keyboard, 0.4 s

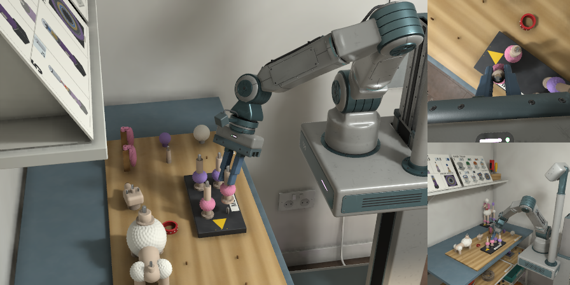R 35 901 1291, -27 90 -34, -78 0 63, 17. Camera 1037, 0 53 85, 100 0 0

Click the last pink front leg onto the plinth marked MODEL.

> d2 f21 j1 x17
